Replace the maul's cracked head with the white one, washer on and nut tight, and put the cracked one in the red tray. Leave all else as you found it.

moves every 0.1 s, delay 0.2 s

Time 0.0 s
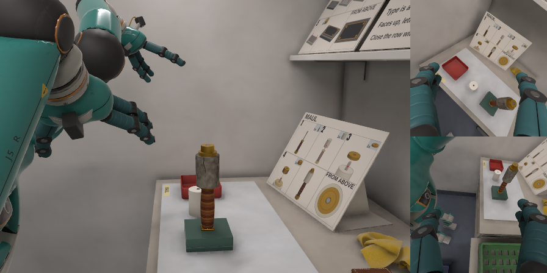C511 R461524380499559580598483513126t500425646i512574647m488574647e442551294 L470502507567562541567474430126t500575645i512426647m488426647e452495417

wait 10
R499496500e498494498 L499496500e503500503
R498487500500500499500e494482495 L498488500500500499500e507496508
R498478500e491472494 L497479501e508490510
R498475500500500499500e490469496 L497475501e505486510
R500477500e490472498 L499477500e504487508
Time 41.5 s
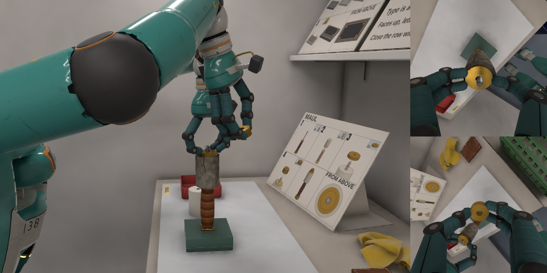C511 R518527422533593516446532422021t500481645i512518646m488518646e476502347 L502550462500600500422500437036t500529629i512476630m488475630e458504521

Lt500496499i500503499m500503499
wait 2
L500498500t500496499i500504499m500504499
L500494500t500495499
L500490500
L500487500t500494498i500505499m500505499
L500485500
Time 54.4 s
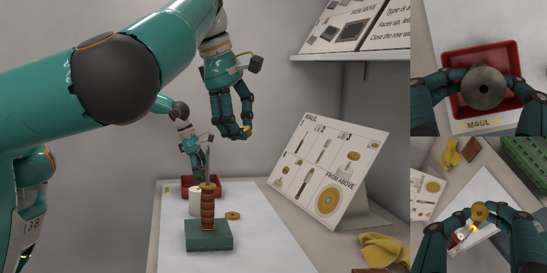C511 R518527422534593516446533422021t500480645i512518646m488518646e476502347 L498594552535594495485500401046t500538635i512476628m488473628e408514562

L500501500
L500501500
Lt500491498i500505498m500505499
Lt500497500i500502500m500502500
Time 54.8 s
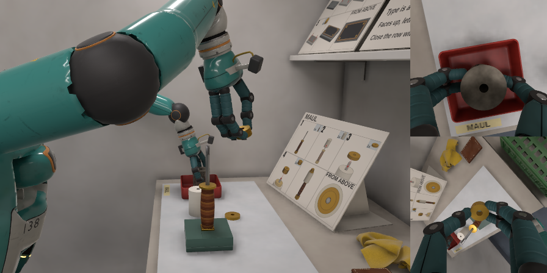C511 R518527422534593516446533422021t500480645i512518646m488518646e476502347 L498594552535594495485500401046t500538635i512476628m488473628e408515562

Lt500501501i500499500m500499500
Lt500503503i500498500m500498500
L500498500t500504504i500497499m500497501
L500488500t500505506i500496500m500496504
L500476500500501500500t500506509i500490513m500492513
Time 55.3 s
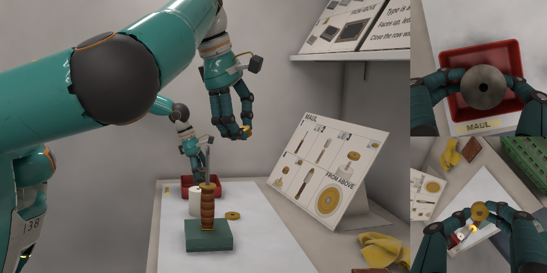C511 R518527422534593516446533422021t500480645i512518646m488518646e476502347 L498595552535594495485500401051t500541637i512474629m488472628e408515562

L500466499500503501500t500500504i500487515m500489514
L500462495500506501500t500498501m500492510
L499471481500508501500i500495504m500496504
L498483464500509501500
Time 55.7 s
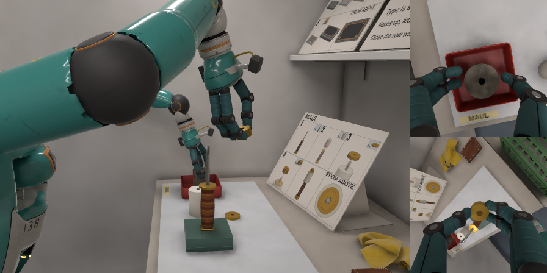C511 R518527422534593516446533422021t500480645i512518646m488518646e476502347 L498583551534594494482500402067t500545644i512462641m488461641e406511562

L497494454501509501500t500498498
L497499450501508501500t500499498e511500497
L496502449500508501500e514499496
L496502450500509501500e517503496
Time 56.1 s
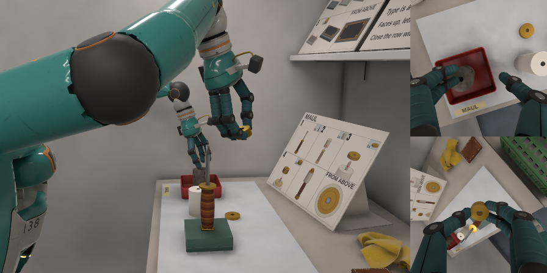C511 R518527422534593516446533422021t500480645i512518646m488518646e476502347 L497577535532594490469501405066t500543643i512459643m488459643e409510561

L496502451500508501500e519506495
L496504452500508502500e522507494
L498508464500507501500
L498513477500506501500
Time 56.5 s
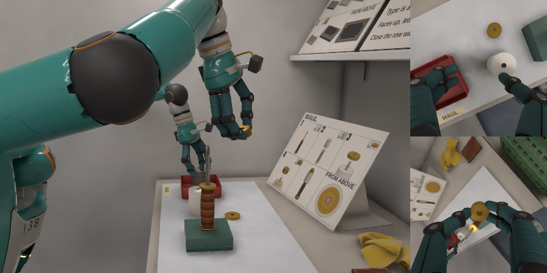C511 R518527422534593516446533422021t500480645i512518646m488518646e476502347 L495578513529595487458501409066t500543642i512459643m488459643e417512559

L499509490
hold
hold
L500500500
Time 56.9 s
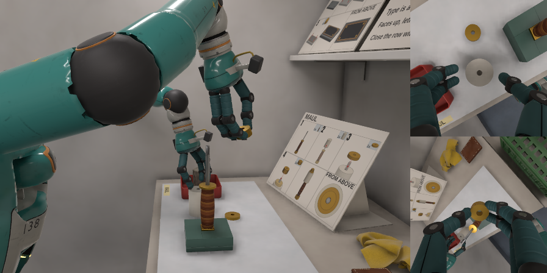C511 R518527422534593516446533422021t500480645i512518646m488518646e476502347 L494582505527595486452500413066t500543642i512459643m488459643e420514558

L500502500
L503508499499501500500
L505515498499502500500
L503520498
L501523500t500498497i500504494m500504494
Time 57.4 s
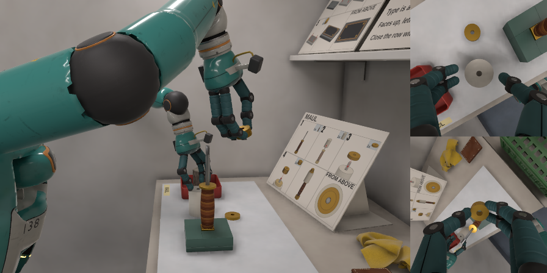C511 R518527422534593516446533422021t500480645i512518646m488518646e476502347 L495584504527595484451500413066t500543642i512459643m488459643e422516558

L500522500t500495493i500505493m500505493
L500518500i500504493m500504493
L500510500t500496495i500504493m500504493
Lt500498497i500504494m500504494
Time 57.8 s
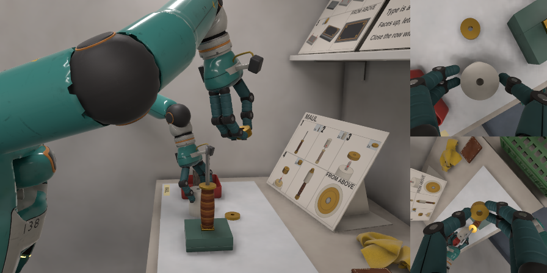C511 R518527422534593516446533422021t500480645i512518646m488518646e476502347 L496593504526595484450499413058t500539638i512464637m488464638e423520557

Lt500500501i500505496m500505496
L500500500t500504505i500505498m500505498
hold
Lt500501503i500501499m500499499
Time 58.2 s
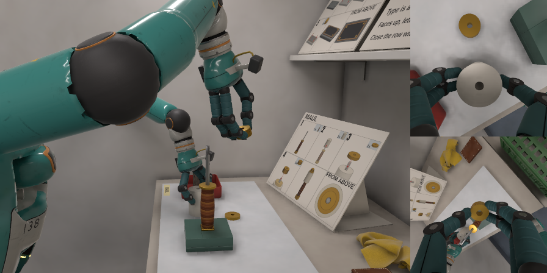C511 R518527422534593516446533422021t500480645i512518646m488518646e476502347 L496595504527595484450499413052t500537634i512468631m488468631e423520557

Lt500493496i500502499m500501499
Lt500489494i500504499m500503499
Lt500488493i500506498m500505498
Lt500491496i500507498m500506498
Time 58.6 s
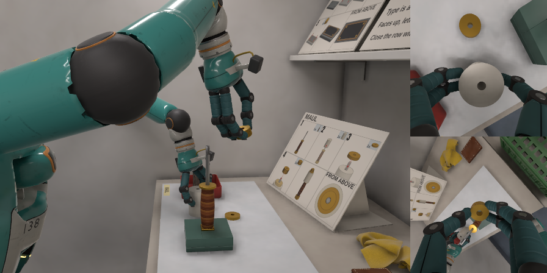C511 R518527422534593516446533422021t500480645i512518646m488518646e476502347 L496595504527595484450499413050t500537637i512470630m488469630e423520557

L500497500t500491496i500509498m500507498
L500493500
L500483500i500508498
L500472499
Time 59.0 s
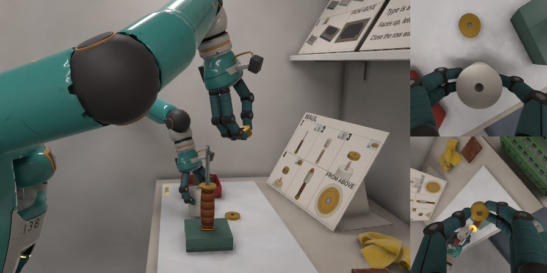C511 R518527422534593516446533422021t500480645i512518646m488518646e476502347 L496595504526595484450499413048t500536634i512471630m488470630e423520558

L500460498500501500500
L501450497e498480498
L502445495500502500500e499478497
L502444494
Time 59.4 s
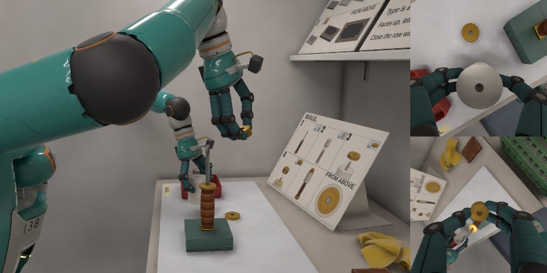C511 R518527422534593516446533422021t500480645i512518646m488518646e476502347 L496584504527595484450500414048t500536634i512471630m488470630e422516558

L501445494500501500500
L501446494500502500500
L502445493500502500500
L503446491500502501500t500492498i500508497m500507497
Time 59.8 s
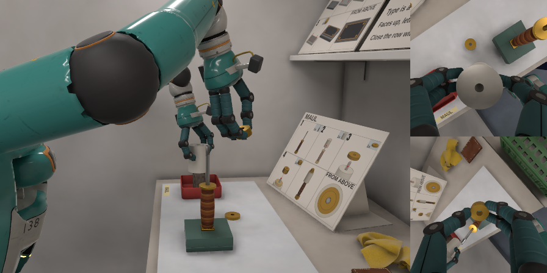C511 R518527422534593516446533422021t500480645i512518646m488518646e476502347 L496560501527595484448500415048t500536634i512471630m488470630e422508556

L504453484500504501500
L507463474500508500500
L510476465500513500500e528491481
L513489458500516500500e531493476
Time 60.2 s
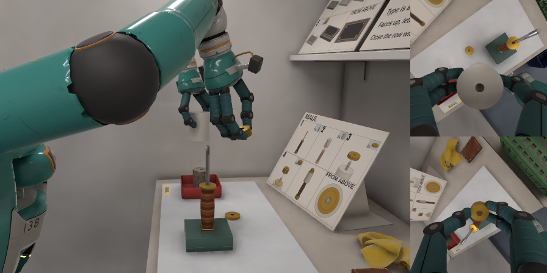C511 R518527422534593516446533422021t500480645i512518646m488518646e476502347 L498537497526595482444500417048t500536634i512472630m488471630e427502552

L513497458500516500500
L510501466500513500500
L506500478500509499500
L502501490
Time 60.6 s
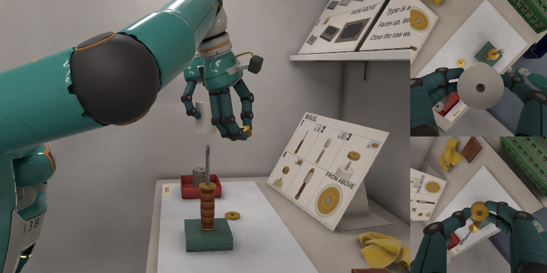C511 R518527422534593516446533422021t500480645i512518646m488518646e476502347 L503531478520595477426499433048t500537634i512472630m488471630e442500540

L500500497
hold
hold
hold
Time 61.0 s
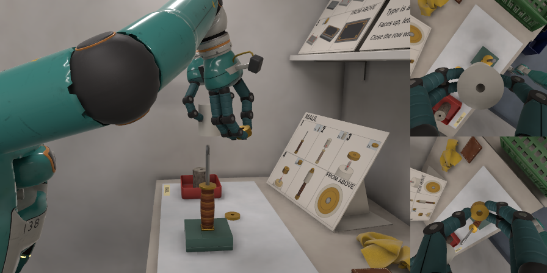C511 R518527422534593516446533422021t500480645i512518646m488518646e476502347 L504531474520595476422500437048t500537634i512472630m488471630e444500538

L499501491
L498502481501500500500
L497502476502500500500
L497502476502500500500
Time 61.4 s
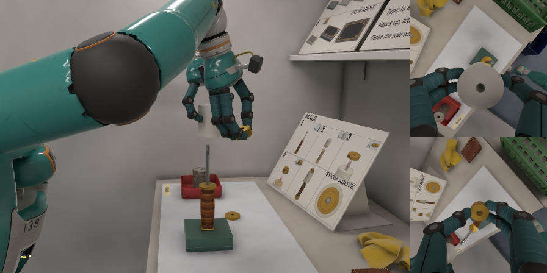C511 R518527422534593516446533422021t500480645i512518646m488518646e476502347 L504532470520595476422500437048t500537634i512472630m488471630e446500537

L498504483
L499506491501500500500
L499506497
L499505499i500508497
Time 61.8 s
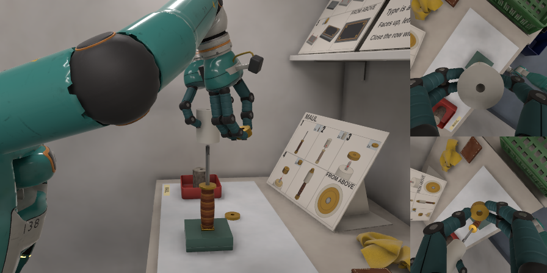C511 R518527422534593516446533422021t500480645i512518646m488518646e476502347 L503534462520596479422502437048t500537634i512472630m488471630e450500532

L500505500
L500504500
L500502500
hold
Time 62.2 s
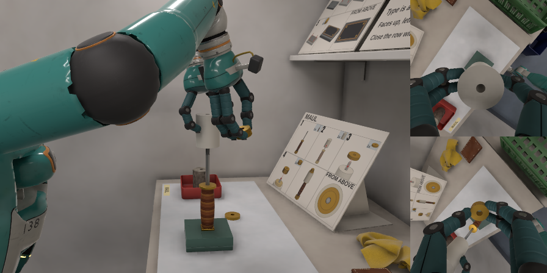C511 R518527422534593516446533422021t500480645i512518646m488518646e476502347 L503536462520596479422502437048t500537634i512472629m488471629e450501532

hold
L500510500
L500520500
L500526500
L500525500e499508504
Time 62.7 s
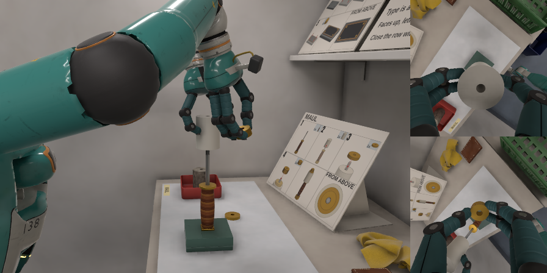C511 R518527422534593516446533422021t500480645i512518646m488518646e476502347 L503539462520596479422502437048t500537634i512472629m488471629e450503533

L499527500
L499525500
L500524500
L500520500
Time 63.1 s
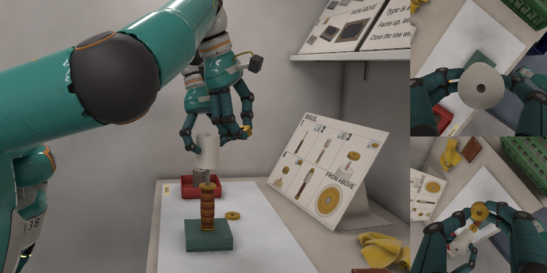C511 R518527422534593516446533422021t500480645i512518646m488518646e476502347 L503549462520596479422502437048t500537634i512472629m488471629e450506535

L500515500
L500510500
L500504500
hold
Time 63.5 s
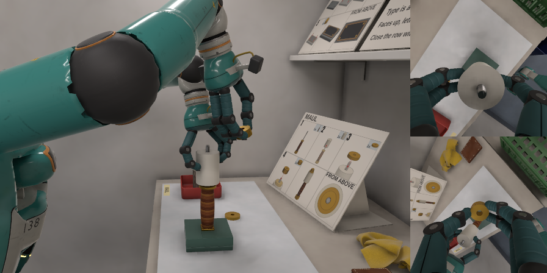C511 R518527422534593516446533422021t500480645i512518646m488518646e476502347 L503559462519596479422502437048t500537634i512472629m488471629e450511536

hold
Lt500493498i500506498m500505498
Lt500498499i500502499m500502499
Lt500501501i500499500m500499500
L500498500t500502503i500498500m500498501
L500488500t500503505i500497502m500496504
L500476500t500505506i500496504m500496505
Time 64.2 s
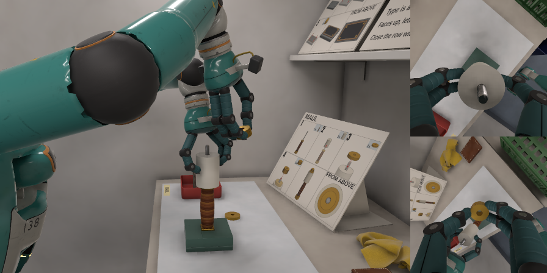C511 R518527422534593516446533422021t500480645i512518646m488518646e476502347 L503560462520596479422502437050t500539635i512471629m488471629e450511536

L500466500499497500500t500504506i500491511m500493510
L500462501499495500500t500500501i500492510m500494508
L503464508498494499500t500499500i500494507m500495506e494482501
L508470518498493498500t500495497i500505493m500504493
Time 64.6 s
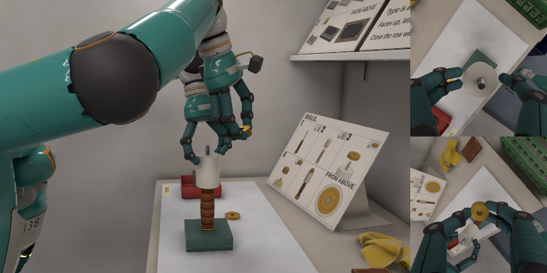C511 R518527422534593516446533422021t500480645i512518646m488518646e476502347 L503548462520595478424501435063t500544642i512464637m488464637e450506535

L514484532498492498500t500492492i500505493m500505493
L519498542497492499500t500492488i500504493
L521511545497492499500t500495493i500499501m500499501
L520518543498492499500t500497499i500501502m500501502
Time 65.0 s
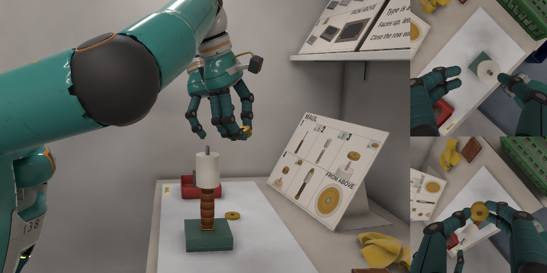C511 R518527422534593516446533422021t500480645i512518646m488518646e476502347 L506538470525594478431501428055t500539639i512466635m488466635e446502538

L517528535501494502500t500501500i500502497m500502497
L514538527504496505500t500500498i500501498m500501498e502511501
L510547518506498507500t500500502i500502499m500502499
L506549511506498507500t500501501i500500499m500500499
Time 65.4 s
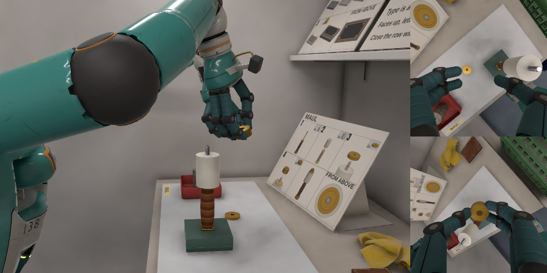C511 R517527422534593516446533422021t500480645i512518646m488518646e476502347 L516548489525595479439499421049t500533632i512468633m488468633e442509543

L504551507506498508500t500500501i500501500m500501500
L504551507506499507500t500497499i500503499m500503499
L504551506506499507500t500499499i500499500m500499500
L504551506506499507500t500497498i500502499m500502499e513518487
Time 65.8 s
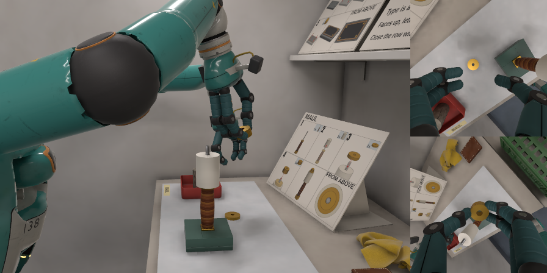C511 R518527422534593516446533422021t500480645i512518646m488518646e476502347 L518570494514598488442499419048t500534632i512468632m488468632e447517540

L503545505505499506500t500495498i500503499m500503499e512516487
L502539503504499505500t500495498i500504499m500504499e511516487
L501532501503499505500t500502499i500498499m500498499
L501525500503499504500
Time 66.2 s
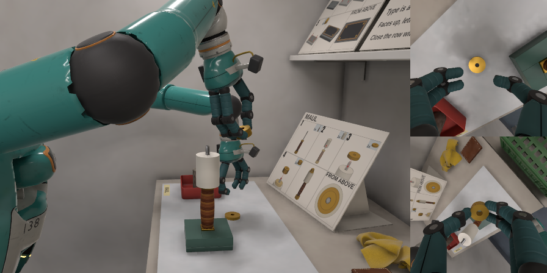C511 R518527422534593516446533422021t500480645i512518646m488518646e476502347 L520591497504600496443499418042t500530630i512471631m488470631e453525534

L500515500
hold
Lt500501500
hold
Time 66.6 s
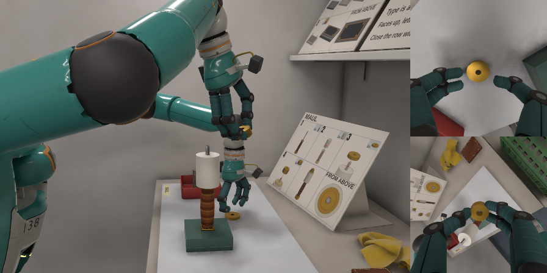C511 R518527422534593516446533422021t500480645i512518646m488518646e476502347 L520600497499600500444499417047t500532630i512468630m488468631e455529531

L500501500
L500505501
L500511501t500497500i500504500m500504500
L500513501t500496500i500505500m500505500
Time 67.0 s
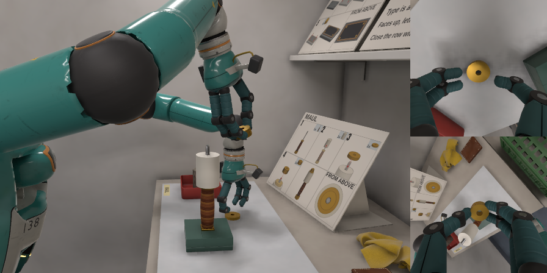C511 R518527422534593516446533422021t500480645i512518646m488518646e476502347 L520601497500600500444499417048t500533629i512468630m488468631e455529531

L500512501m500505500
L500507500t500494500i500505500m500505500
Lt500499500i500505500m500505500
L500500500501500499500i500505500m500505500
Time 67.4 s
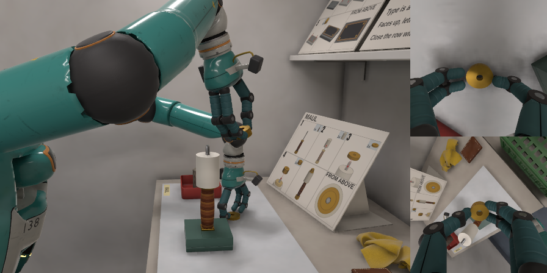C511 R518527422534593516446533422021t500480645i512518646m488518646e476502347 L520605497500600499444499417039t500529629i512473630m488473631e455531531

Rt500520492m500483493 Lt500502500i500505500m500501500
L500501500500500500500t500500499i500501500
Lt500497499i500501499m500501499
Lt500496499m500502499
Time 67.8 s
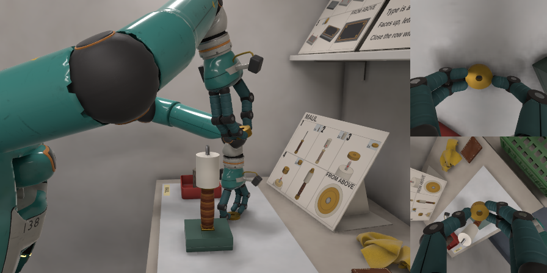C511 R518527422534593516446533422021t500480645i512518646m488518646e476502347 L520605498501600500444500417036t500529629i512476631m488476631e455531531

Lt500495499i500503499m500503499
hold
Lm500504499
L500500500i500504499
L500496500t500495499m500505499
L500491500i500505499
L500480500499500499500t500494498i500505498m500506498
L499470499499500498500
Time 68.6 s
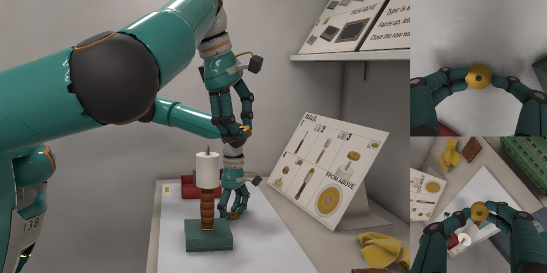C511 R518527422534593516446533422021t500480645i512518646m488518646e476502347 L520605498500600500444500417035t500528629i512476631m488476631e455531531

L498458498497501496500e492478512
L497450496495501494500e487474516
L496447496494501492500e485475517
L496446496494501492500
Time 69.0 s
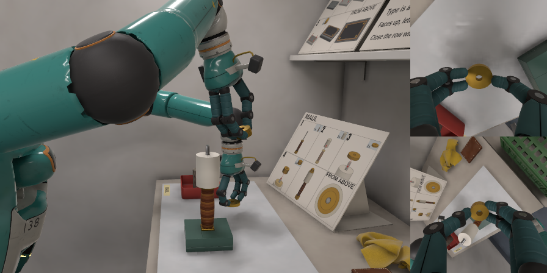C511 R518527422534593516446533422021t500480645i512518646m488518646e476502347 L519592497504600498443500418035t500528630i512476631m488476631e453525534

L496446496494501492500
L496445495494501492500
L496446494495501493500
L495449493495502493500
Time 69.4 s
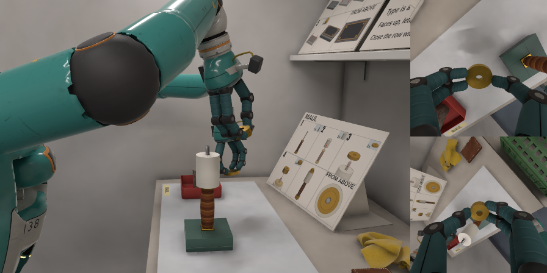C511 R518527422534593516446533422021t500480645i512518646m488518646e476502347 L518569495516598489442500418035t500528630i512476631m488476631e446515541

L491456487496503495500e493483502
L488466481499504498500e499483496
L487478476504507504500
L486488473508509509500
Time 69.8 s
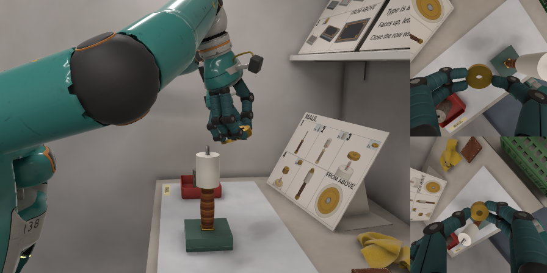C511 R518527422534593516446533422021t500480645i512518646m488518646e476502347 L515545490526595481439501421035t500528630i512476631m488476631e441506543

L486497471511510512500
L484500470511510512500
L485501472510509510500
L488501478508508508500
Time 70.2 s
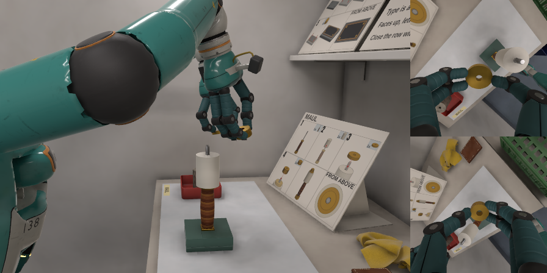C511 R518527422534593516446533422021t500480645i512518646m488518646e476502347 L508541478511599491429501430035t500528630i512476631m488476631e451502531

L492501486505505505500
L497501494
hold
hold
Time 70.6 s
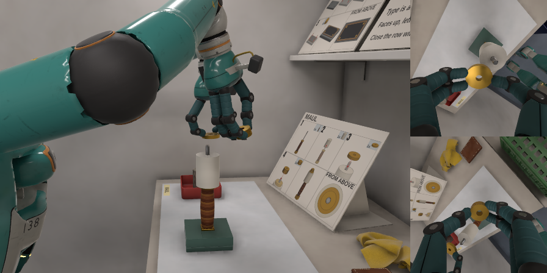C511 R518527422534593516446533422021t500480645i512518646m488518646e476502347 L503541470500600501423501437035t500528630i512476631m488476631e455500524

hold
hold
L498500492499500501500
L496501484499500502500
L496501481500500502500
